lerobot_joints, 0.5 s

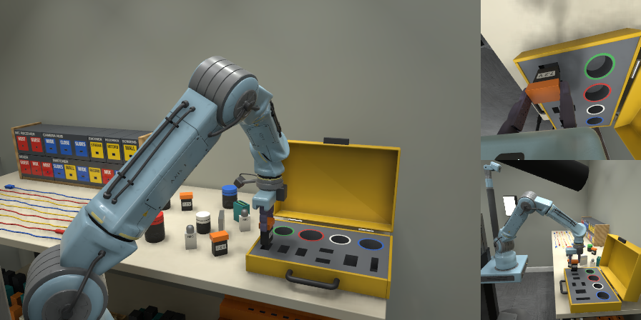R joints 44 40 38 97 -47 63 77, 563 -174 116, 0 0 -100, 100 2 0, 44. Torso joints 491. Base. Camera -336 -465 544, 89 37 -27, 38 -93 -2
{"j1.pos": 44.3, "j2.pos": 40.3, "j3.pos": 38.3, "j4.pos": 96.6, "j5.pos": -46.6, "j6.pos": 62.6, "j7.pos": 77.5, "grip.pos": 61, "t1.pos": 491.5, "forward.pos": 0.0, "left.pos": 0.0, "turn_left.pos": 0.0}

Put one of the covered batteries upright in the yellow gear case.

{"j1.pos": 43.2, "j2.pos": 40.9, "j3.pos": 37.1, "j4.pos": 97.4, "j5.pos": -47.3, "j6.pos": 61.1, "j7.pos": 79.4, "grip.pos": 48, "t1.pos": 491.5, "forward.pos": 0.0, "left.pos": 0.0, "turn_left.pos": 0.0}
